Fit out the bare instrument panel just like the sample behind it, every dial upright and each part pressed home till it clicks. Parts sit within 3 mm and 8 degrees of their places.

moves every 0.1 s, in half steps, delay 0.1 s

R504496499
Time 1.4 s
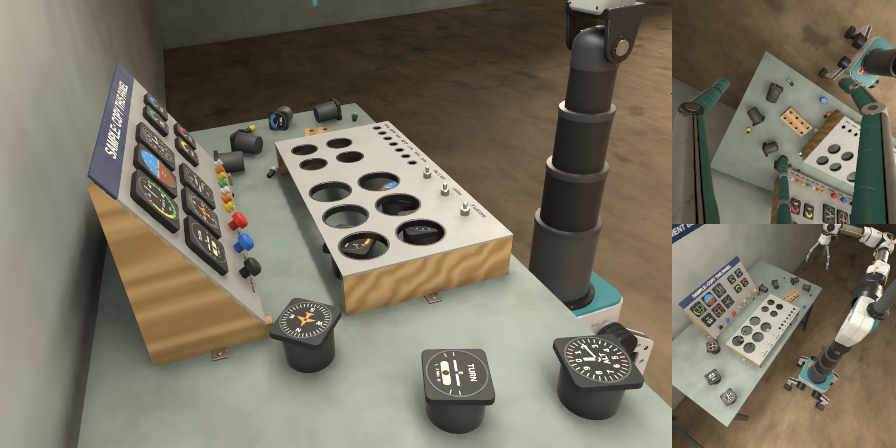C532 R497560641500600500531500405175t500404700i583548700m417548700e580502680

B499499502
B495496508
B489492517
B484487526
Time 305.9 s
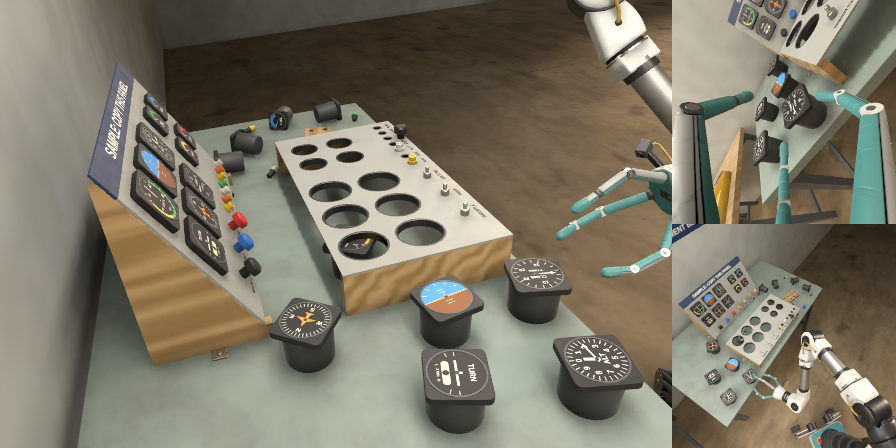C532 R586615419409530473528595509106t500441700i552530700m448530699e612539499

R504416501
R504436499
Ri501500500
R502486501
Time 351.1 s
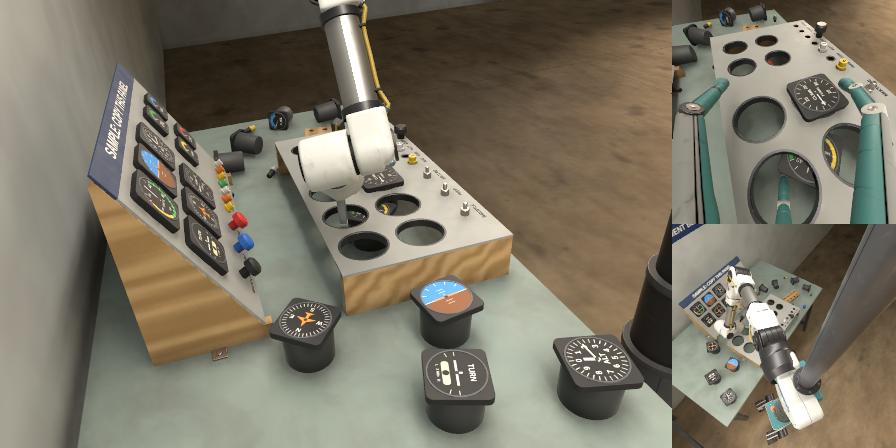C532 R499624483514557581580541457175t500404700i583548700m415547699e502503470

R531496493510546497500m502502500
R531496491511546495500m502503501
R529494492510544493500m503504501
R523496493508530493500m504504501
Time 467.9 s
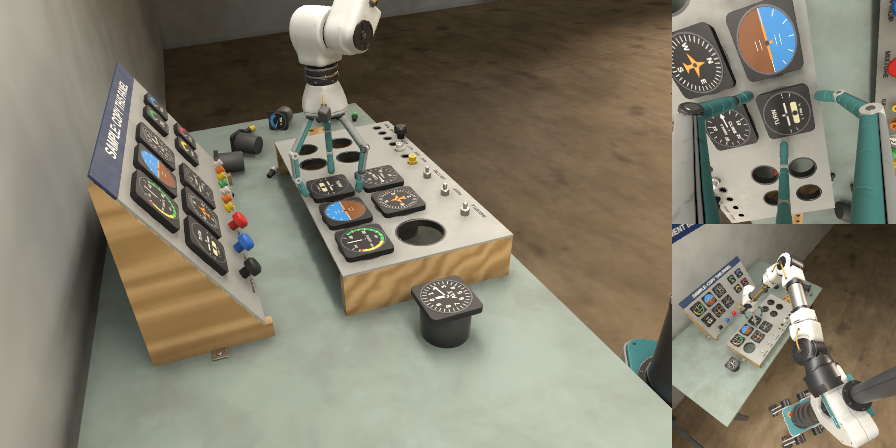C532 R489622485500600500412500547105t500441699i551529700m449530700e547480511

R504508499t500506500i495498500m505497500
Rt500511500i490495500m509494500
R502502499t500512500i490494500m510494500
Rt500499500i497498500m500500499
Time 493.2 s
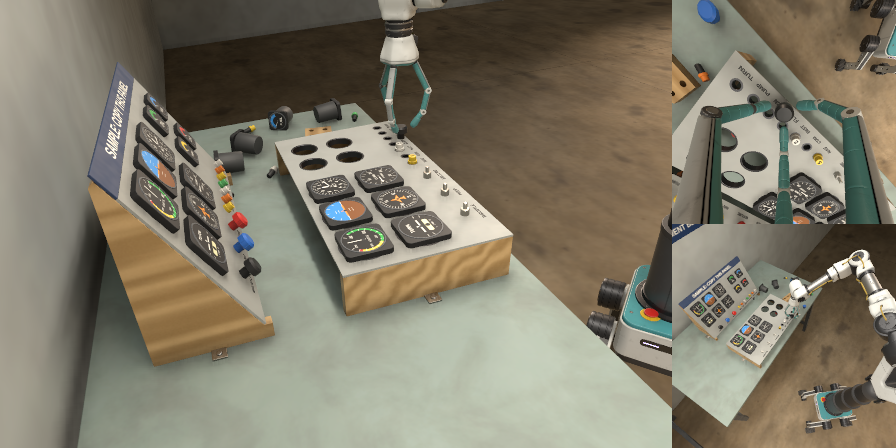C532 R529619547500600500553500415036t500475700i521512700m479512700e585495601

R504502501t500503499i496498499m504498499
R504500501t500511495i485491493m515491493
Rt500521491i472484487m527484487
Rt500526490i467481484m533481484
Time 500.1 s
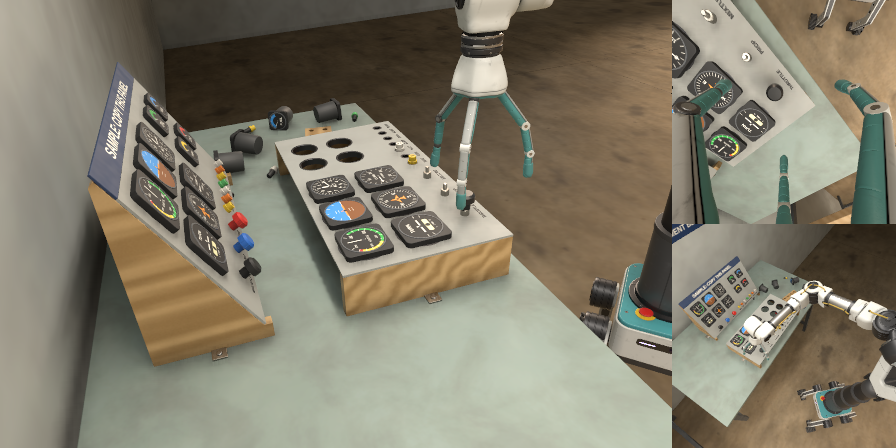C532 R550605444500600497561498421175t500404699i583548700m417547700e560522536

B502456571
B502455574
B502456574
B501458570
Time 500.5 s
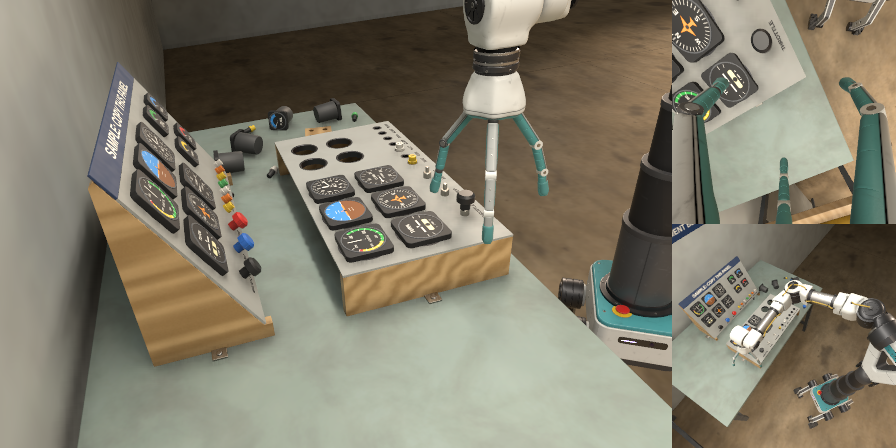C532 R552606422501600497576497436175t500403699i584549700m416548699e544522513

B501463563
B501469553
B501475541
B500483527
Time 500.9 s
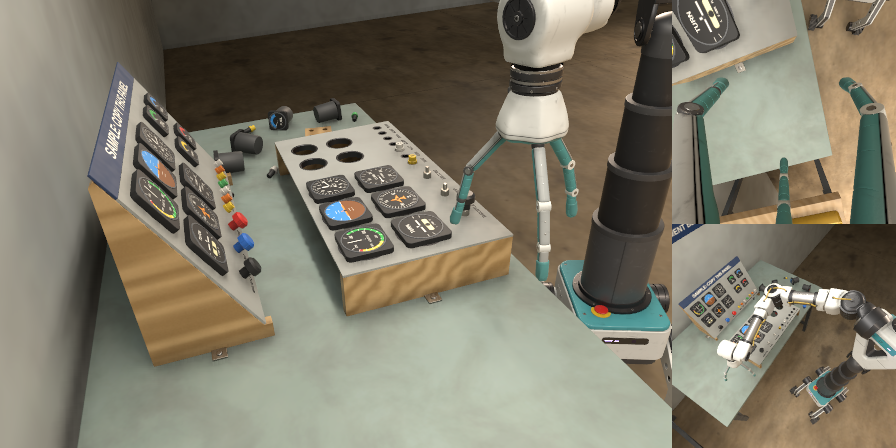C532 R560606404502600498587497450175t500403699i584549700m416548699e536522493

B500493512
hold
hold
hold
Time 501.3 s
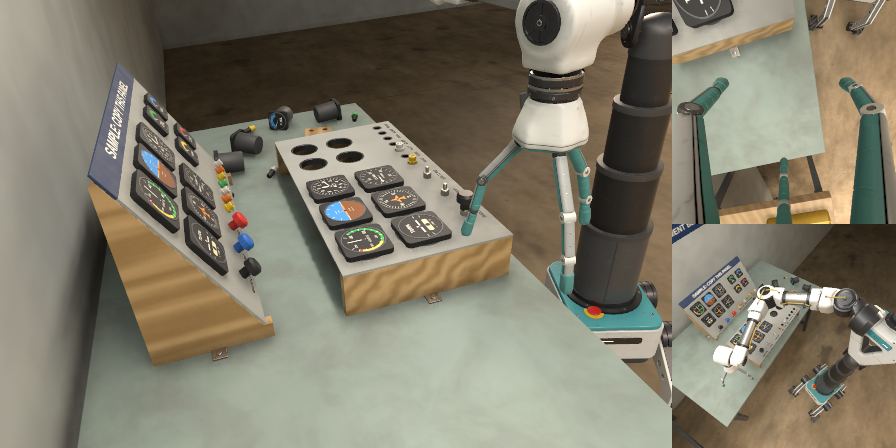C532 R562606400502600498588497453175t500403699i584549700m416548699e536522490

hold
hold
hold
hold
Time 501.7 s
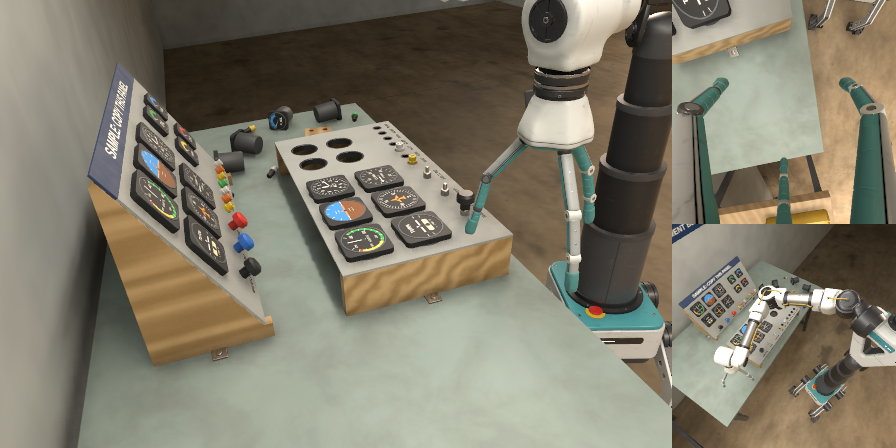C532 R562606400501600498588498453175t500403699i584549700m416548699e536522491

hold
hold
hold
R489496534504494505500
R473496571507488508500
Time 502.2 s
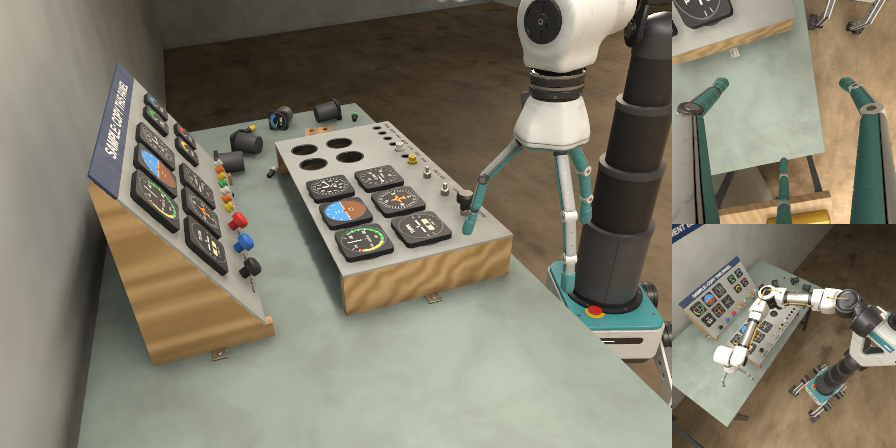C532 R562606401502600498588497453175t500403699i584549700m416548699e535522491

R456494611510482514500
R448492636513478517500
R444492650516476518500
R441494655518476520500
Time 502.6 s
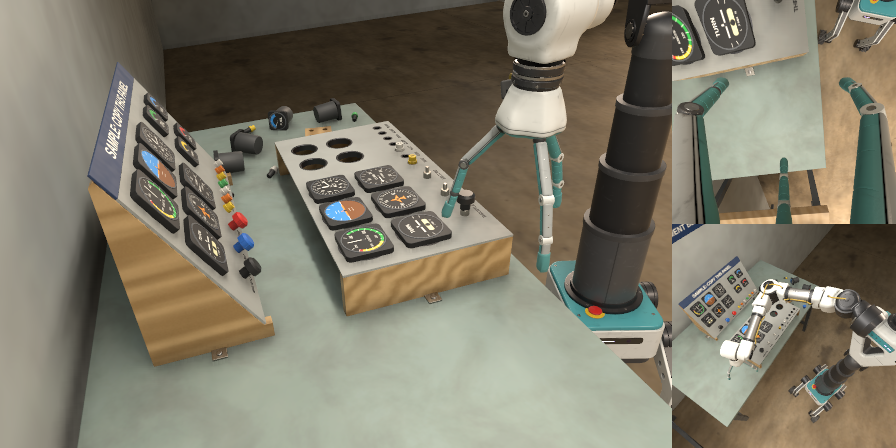C532 R554605418494600503592507462175t500403699i584549700m416548699e528518504

R439494655518476520500
R439494655520476517500
R439494655520476517500
R439494655522476517500
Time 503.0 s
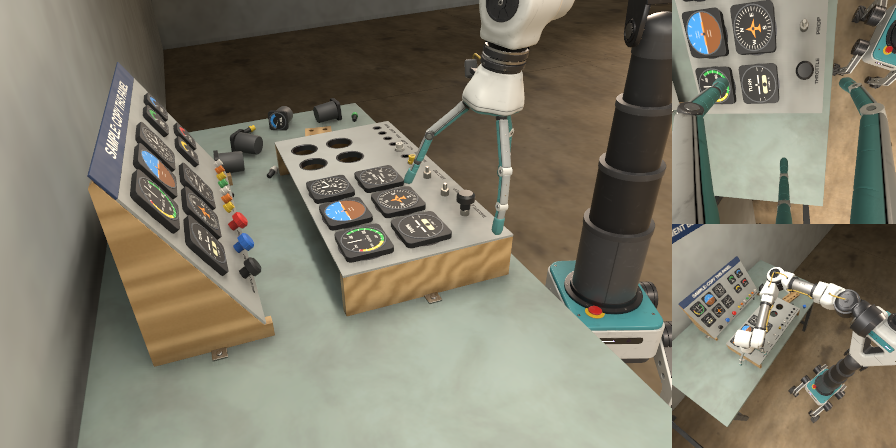C532 R543605443483598511595520476175t500403699i584549700m416548699e522511521

R441494655522476517500
R441494655522476517500
R442496657522476517500
R439494655523476516500
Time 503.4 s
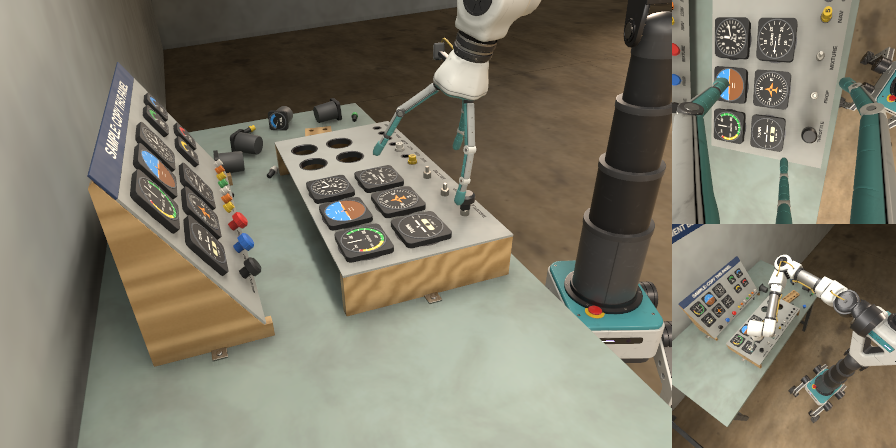C532 R532604469471594518595530492175t500403699i584549700m416548699e520502537

R439494655523478516500e504436593
R439494655525478514500
R441496655525478514500
R439496655525478514500
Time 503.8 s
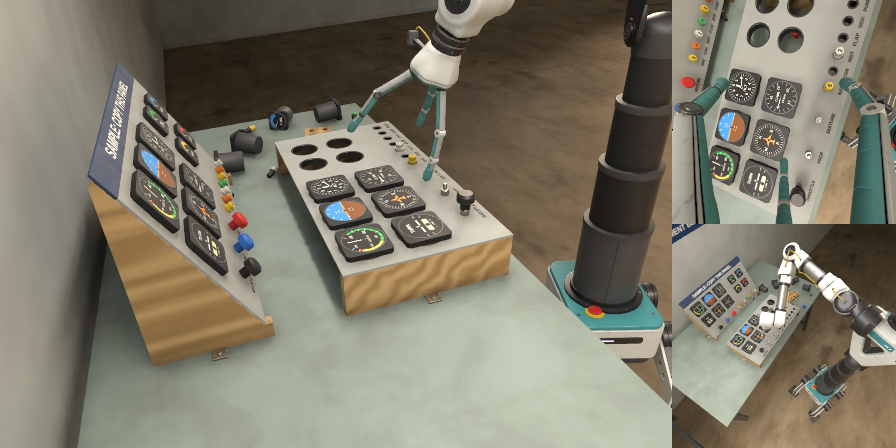C532 R521603494461588526592538509175t500403699i584549700m416548699e521491551

R439496655525480514500
R439496655527480513500
R439496655527480513500e523438543
R439496655529480512500e521442537
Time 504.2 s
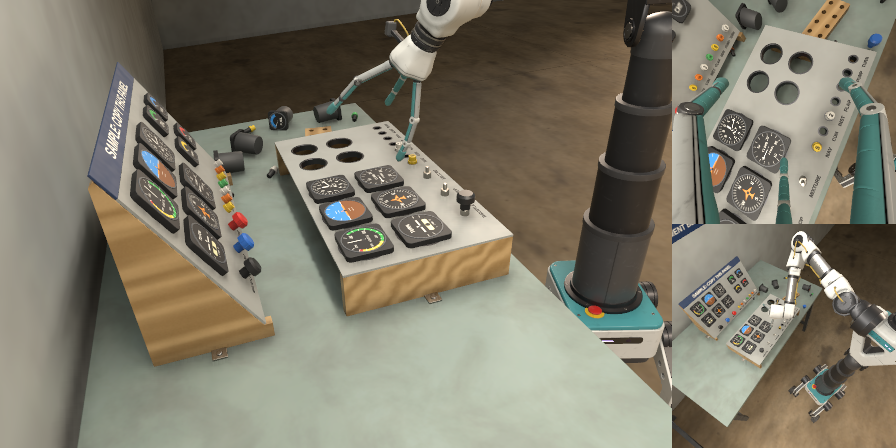C532 R509603520451581532587542525175t500403699i584549700m416548699e525479560

R439496655529480512500e520450525
R439496655528482510500e518452518
R439496655528482510500e514460506
R440496651528482510500e509470502
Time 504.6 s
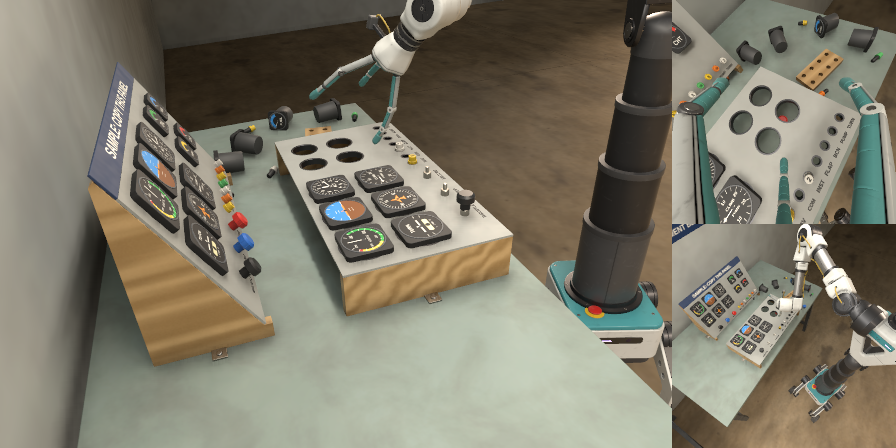C532 R498602545442572539580543541175t500403699i584549700m416548699e528471564

R449496632526484509500e505484494
R458496606521488508500e500492494
R473496571e499500498
R487496539507496504500
